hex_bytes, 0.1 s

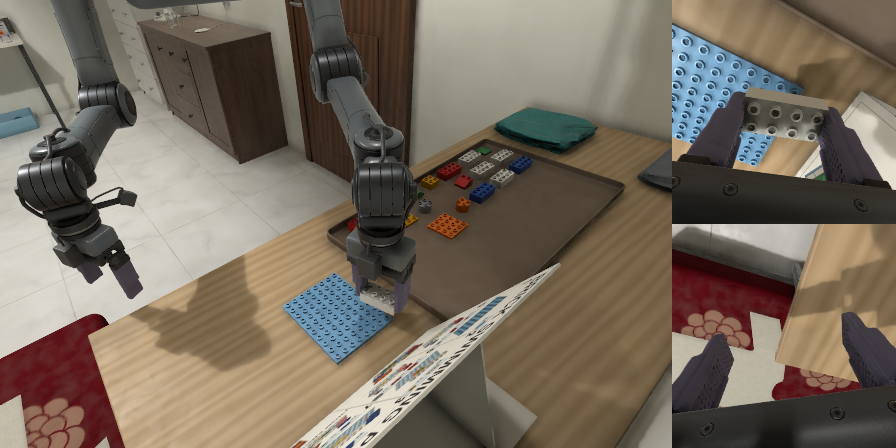R -441 482 494, -1 100 0, 91 1 -41, 94. L 38 494 442, 0 100 1, 83 0 -56, 62. Base. Camera 560, -5 61 79, 100 7 0

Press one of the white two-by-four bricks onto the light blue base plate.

8008008008008008000006C67938437F87FF8F36D9800800800
